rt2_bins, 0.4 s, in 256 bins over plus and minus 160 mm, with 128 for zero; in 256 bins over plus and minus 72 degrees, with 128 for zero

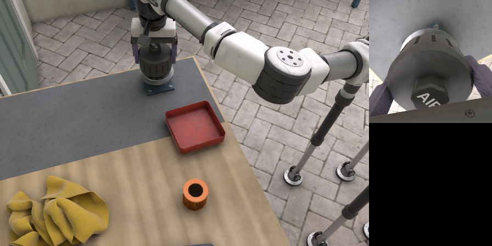R 793 -164 903, 0 -1 -100, 99 -13 0, 91. Camera 835 559 1575, -11 -59 -80, -99 15 3

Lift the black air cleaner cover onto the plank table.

0 143 147 165 128 128 102 66
